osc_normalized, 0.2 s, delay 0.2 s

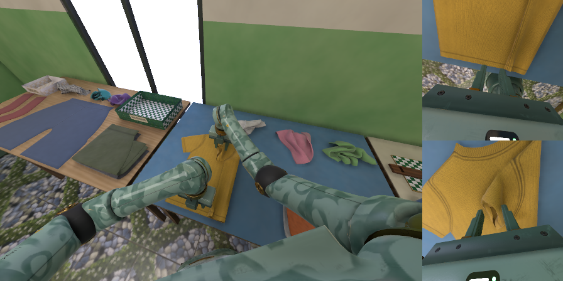R 560 -179 822, 4 -2 -100, -55 -84 0, 40. L 310 -16 854, -1 1 -100, -54 -84 0, 28. Base. Head -14 49. Camera 139 -20 1378, 64 -16 -75, -25 -97 0

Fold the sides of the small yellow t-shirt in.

[-0.001, 0.000, -0.023, 0.000, 0.000, 0.000, 0.28, 0.000, 0.000, 0.000, 0.000, 0.000, 0.000, 0.50, 0.000, 0.000, 0.000, 0.000, 0.000]
